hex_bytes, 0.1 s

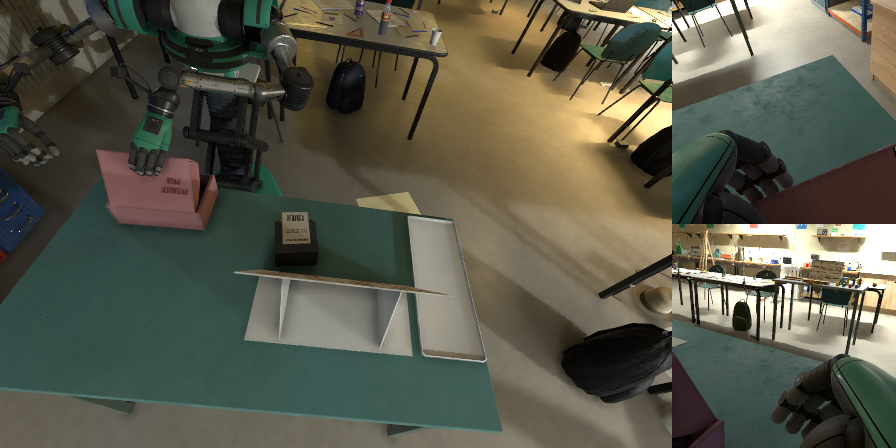R -673 598 629, 63 75 -18, 12 -32 -94, 22, tips 15 30 123, 21 67 125, 4 67 125, -13 67 122, -28 68 109. L -435 582 619, -36 93 1, 0 -1 100, 48, tips 16 -15 124, 21 -78 125, 4 -79 125, -12 -79 121, -28 -81 109. Base. Camera 1557, 10 78 62, 99 -13 0

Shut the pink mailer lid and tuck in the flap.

80D82981F8577B9742C408037EA7FD8008247F480080F8038008008008008008007F48578408A77A684785D7E580A806800800800800800800800800800800800800800800800
